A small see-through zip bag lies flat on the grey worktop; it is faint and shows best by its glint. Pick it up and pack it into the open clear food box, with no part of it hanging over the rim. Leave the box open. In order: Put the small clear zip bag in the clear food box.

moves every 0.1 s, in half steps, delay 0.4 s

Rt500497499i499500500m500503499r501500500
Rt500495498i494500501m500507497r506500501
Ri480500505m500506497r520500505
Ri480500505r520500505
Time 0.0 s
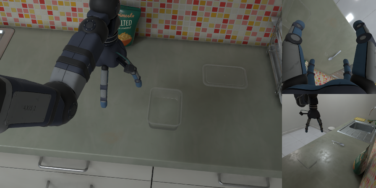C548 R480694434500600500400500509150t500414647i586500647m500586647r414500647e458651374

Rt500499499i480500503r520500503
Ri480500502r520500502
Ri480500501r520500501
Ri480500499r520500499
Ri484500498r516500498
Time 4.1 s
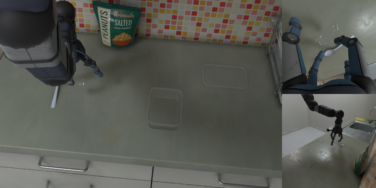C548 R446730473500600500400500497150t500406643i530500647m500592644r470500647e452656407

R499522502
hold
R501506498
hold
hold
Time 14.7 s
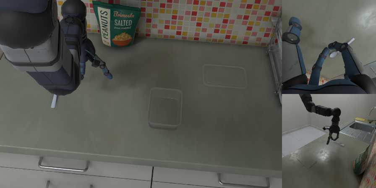C548 R455723469500600500400500508150t500406643i508500645m500592644r492500645e456659403

hold
hold
hold
R504500499
R529498493
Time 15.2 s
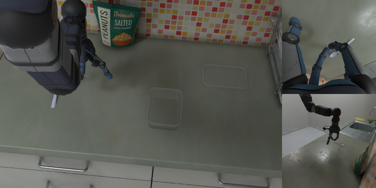C548 R455723469500600500400500508150t500406643i508500645m500592644r492500645e456659403

R556498484
R583498477500502500500
R598496475
R605494472
R603494472
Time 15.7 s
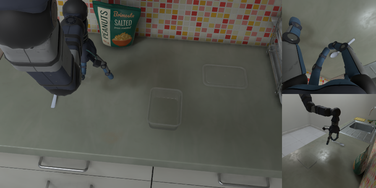C548 R457723469500600500400500508150t500406643i508500645m500592644r492500645e457660402

R605494472
R605494472501502498500
R605494472
R605496472
R605502472
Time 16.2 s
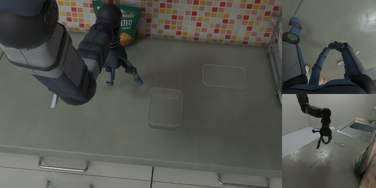C548 R483722462499600500400499508150t500406643i508500645m500592644r492500645e466662397

R599508471
R580512478499502498500
R558512484
R529506491
hold
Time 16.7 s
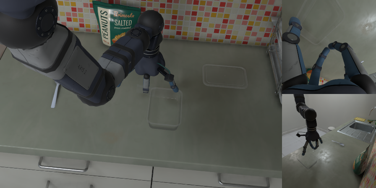C548 R511721454499600500400499509150t500406643i508500645m500592644r492500645e477660396

hold
R500500500
hold
hold
hold
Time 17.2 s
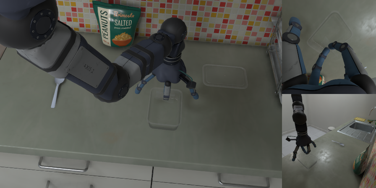C548 R525723450500600500400500510150t500406643i508500645m500592644r492500644e484657396

hold
hold
hold
hold
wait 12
R502518501
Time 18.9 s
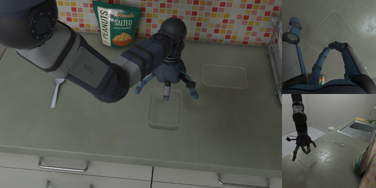C548 R525723450501600500401501510150t500406643i508500645m500592644r492500644e484657396

R502538501
R502554501502502501500r507500497
R502560501500502500500
R500556500
R500544500
R501534498
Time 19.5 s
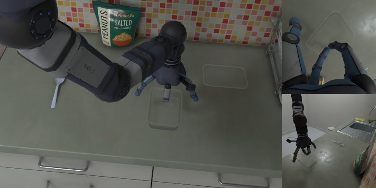C548 R525727450500600500401500510150t500406643i508500645m500592644r492500644e485657397

R500524500
R500512500
hold
hold
hold
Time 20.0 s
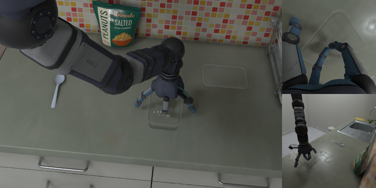C548 R525741450500600499401500511150t500406643i508500645m500592644r492500645e487654400

R500500500
hold
hold
hold
hold
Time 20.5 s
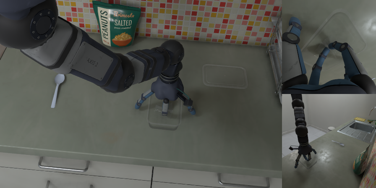C548 R525742450500600500401500511150t500406643i508500645m500592644r492500645e487654401

hold
hold
hold
Ri508500500r492500500
hold
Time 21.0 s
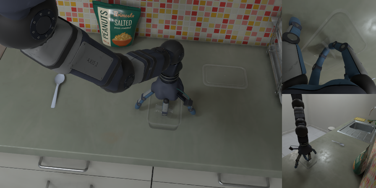C548 R525742450500600500401500511150t500406643i508500645m500592644r492500645e487654401

Ri508500500r492500500
Ri510500501r490500501
Ri511500501r489500501
Ri511500502r489500502
Rr493500501
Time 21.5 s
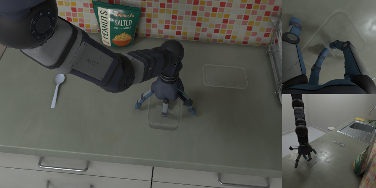C548 R525742450500600500401500511150t500406643i514500645m500592644r486500645e487654401

hold
hold
R500490500
R501476502
R501462502
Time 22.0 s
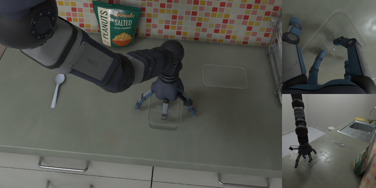C548 R525742450500600500401500511150t500406643i527500646m500592644r473500646e487654401

R500450500
R495438495
R492428490
R481432476
R473444462
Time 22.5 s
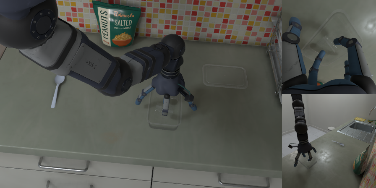C548 R525736450500600500401500511150t500406643i527500647m500592644r473500646e486655399

R471462461
R479476470
R488490484
R495498495
hold
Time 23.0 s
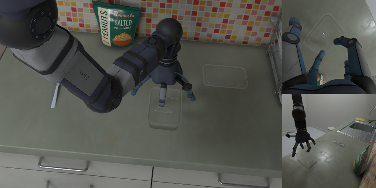C548 R520719444501600500401501511150t500406643i528500647m500592644r472500646e481661392

R500500500
hold
hold
hold
hold
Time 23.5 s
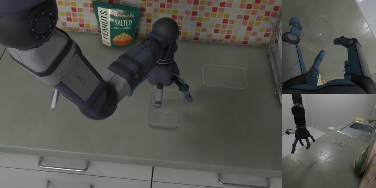C548 R518717441500600500401500511150t500406643i528500647m500592644r472500646e478663388

hold
hold
hold
hold
hold
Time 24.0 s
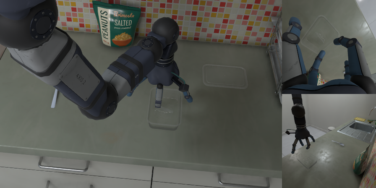C548 R518717441500600500401500511150t500406643i528500647m500592644r472500646e478663388

done
